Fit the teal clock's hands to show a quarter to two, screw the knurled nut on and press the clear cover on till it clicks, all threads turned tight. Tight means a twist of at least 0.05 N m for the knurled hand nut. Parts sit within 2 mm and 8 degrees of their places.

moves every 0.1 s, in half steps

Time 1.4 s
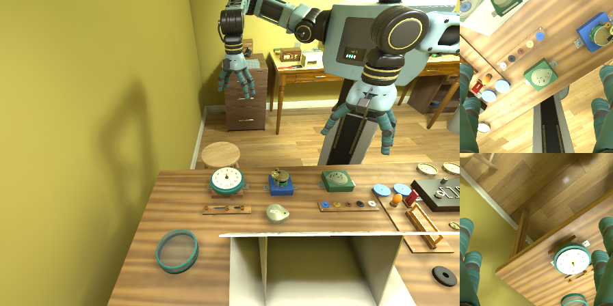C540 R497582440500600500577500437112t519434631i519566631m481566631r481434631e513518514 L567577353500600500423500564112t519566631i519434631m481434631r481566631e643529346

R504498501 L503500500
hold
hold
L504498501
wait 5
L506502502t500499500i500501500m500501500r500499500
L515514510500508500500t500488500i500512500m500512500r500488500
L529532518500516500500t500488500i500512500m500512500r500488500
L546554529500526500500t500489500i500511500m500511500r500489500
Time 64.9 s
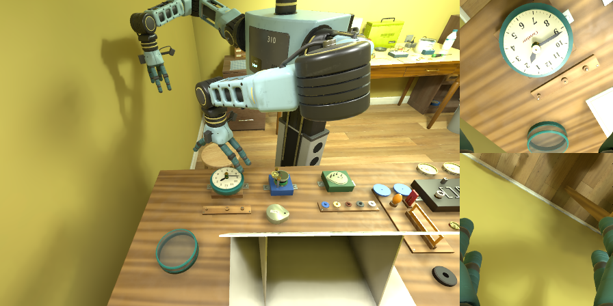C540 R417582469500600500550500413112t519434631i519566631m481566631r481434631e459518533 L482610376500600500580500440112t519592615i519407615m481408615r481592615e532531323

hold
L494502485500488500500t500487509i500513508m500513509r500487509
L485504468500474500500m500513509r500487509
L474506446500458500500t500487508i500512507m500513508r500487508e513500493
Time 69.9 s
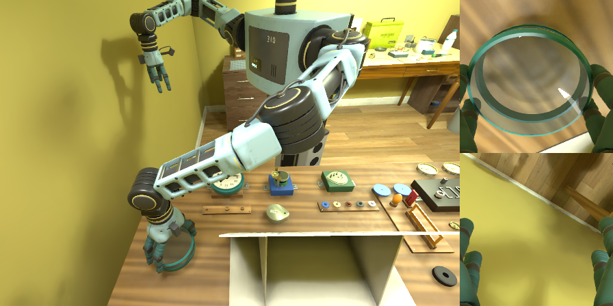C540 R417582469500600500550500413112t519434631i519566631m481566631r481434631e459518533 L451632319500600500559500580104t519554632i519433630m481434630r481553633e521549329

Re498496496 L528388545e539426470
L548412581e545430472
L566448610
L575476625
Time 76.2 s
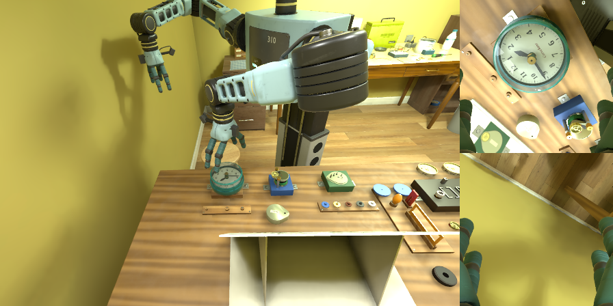C540 R417582469500600500550500413112t519434631i519566631m481566631r481434631e459518533 L487610381499600500560500580112t519572628i519427627m481427627r481571628e531528324

Lm500501500r500501499
hold
hold
hold
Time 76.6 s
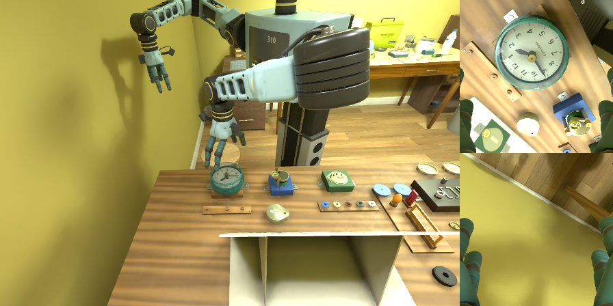C540 R417582469500600500550500413112t519434631i519566631m481566631r481434631e459518533 L487609381500600500559500580112t519572628i519427627m481428627r481572627e531527324

hold
hold
hold
hold
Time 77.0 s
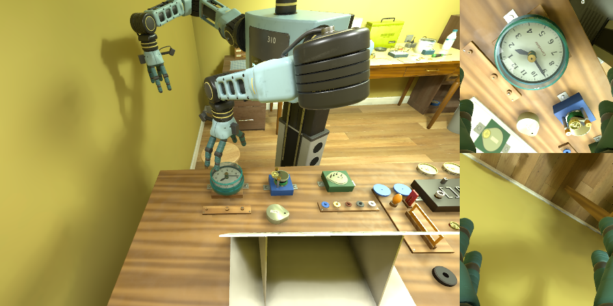C540 R417582469500600500550500413112t519434631i519566631m481566631r481434631e459518533 L487609381500600500559500580112t519572628i519427627m481428627r481572627e531527324

hold
hold
hold
hold
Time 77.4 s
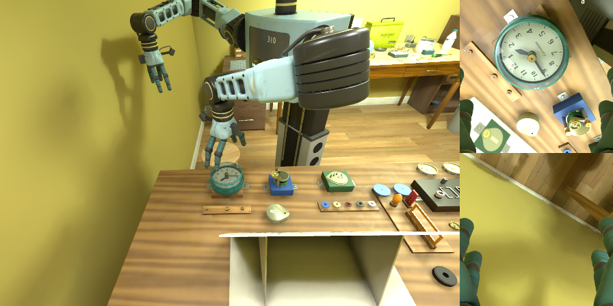C540 R417582469500600500550500413112t519434631i519566631m481566631r481434631e459518533 L487609381500600500559500580112t519572628i519427627m481428627r481572627e531527324

done
